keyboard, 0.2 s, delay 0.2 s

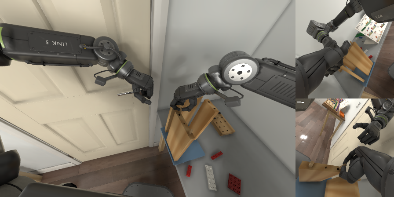R 118 315 235, -1 100 -4, -98 0 21, 0, tips 14 29 90, 16 45 92, 5 37 55, -8 36 49, -18 34 44. L -3 292 264, 19 98 -6, -94 20 28, 0, tips 61 -72 58, 17 -35 53, 4 -34 53, -8 -31 49, -18 -31 46. Base. Camera 1399, 0 73 68, 100 0 0

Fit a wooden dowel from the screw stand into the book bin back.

R> f5 i1 j2
